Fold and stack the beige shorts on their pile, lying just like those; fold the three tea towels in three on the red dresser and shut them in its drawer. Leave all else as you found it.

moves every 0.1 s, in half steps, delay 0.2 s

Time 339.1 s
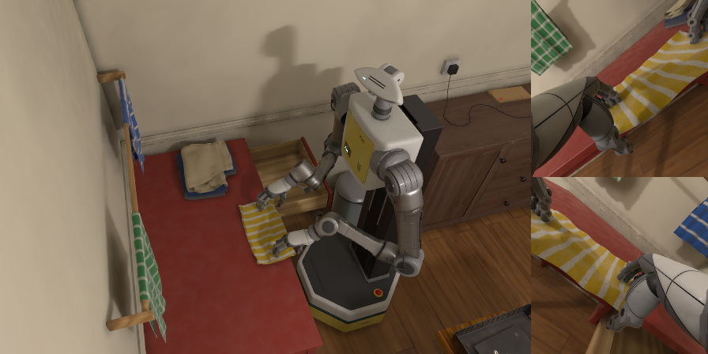C547 R504882554471595489412469465082t511503634i525599635m507604635r488600632e590862638 L520882495469595494593532517082t511497634i525400635m506398635r489400631e639860471

R500500497488498527500t501503500i500496500m500495500r500496500 L499500501495500528500t500500499i500499500m500501500r500503500
R499500499489500523500t501504500i500495500m500495500r500495500 L497500500496500524500t501484499i500506500m500504500r500504500
R500500500492500520500t501504500i500496500m500495500r500496500 L499500499498500520500t500501500i500501500m500502500r500502500
R500500500495500514500t501504500i500497500m500495500r500497500 L500500500499500516500t500502500i500503499m500505500r500504500
R500502500496498510500t500507500i500496500m500498500r500498500 L500502503497500511500t499506500i500502500m500505500
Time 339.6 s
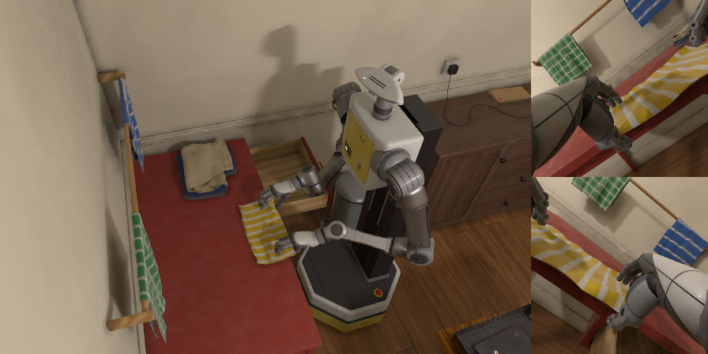C547 R503881553447582479423443470072t511507634i525594635m506596635r489595632e605859637 L519881495444582490581557515068t512488634i525405636m506402635r489405631e651858482

Rt500501500i500499500 Lt500499500i500499500m501500500r500503500
R500500500m500499500 L500500500500500503500t501491500i500503500m500501500r500503500
Lt500499500i500501500m500502500r499500500
Rt500499500 Lt500495500i500504500r500503500
Lt499505500i501500500r500499500
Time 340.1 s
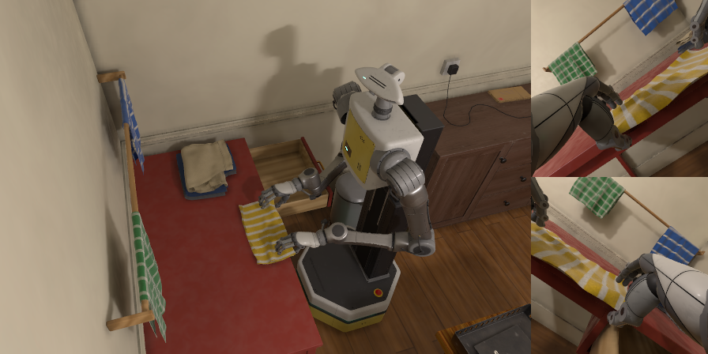C547 R502881553441577476428437471064t512512634i525590635m506592635r489592632e610859634 L518881495437577489576564514065t512487634i525407636m507406635r489409631e654858491

Li500499500
Li500499500
R501496496 L499496504
R501490490t500501500 L496490510
R501486490i500499500r500498500 L497486509t500499500r500503500
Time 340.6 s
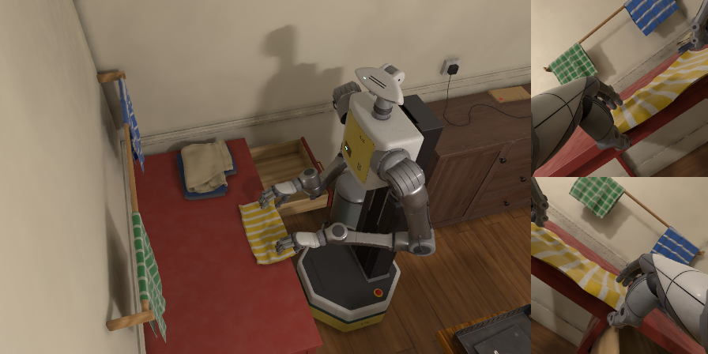C547 R502881553441577476428437471064t512511634i525591635m506591635r489592632e610859634 L518881495437577489576564514064t512489634i525409636m506409635r489409631e654858491

R503484497t500508500i500496500m500498500r500494500 L502486504t500492500i500504500m500502500r500505500
R504484501t500502500i500498500r500499500 L504486501t500499500i500501500r500501500
R504486501t501503500i500496500m500495500r500497500 L504484501t501497500i500504500m500505500r500502500
R504486501t500502500i500495500m500495500r500496500 L503486500t500497500i500505500m500505500r500503500
R501486501t501503500m500495500 L501488499m500505500r500504500
